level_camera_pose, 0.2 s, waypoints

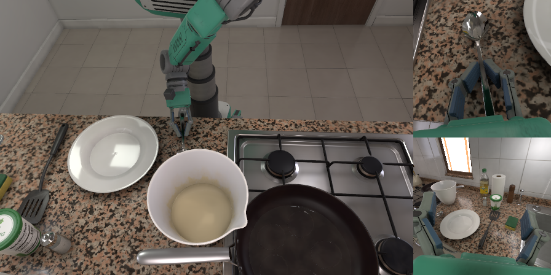R -580 299 655, 37 7 -93, -91 25 -35, 116. L -112 671 483, 7 64 -76, -100 0 -9, 8. Base. Camera 686, -5 82 57, 100 6 0
R355575414537507407409525465116 L472668371507564424400500491008 B500500500

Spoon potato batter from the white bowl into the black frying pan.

L472666371507565424400501492000
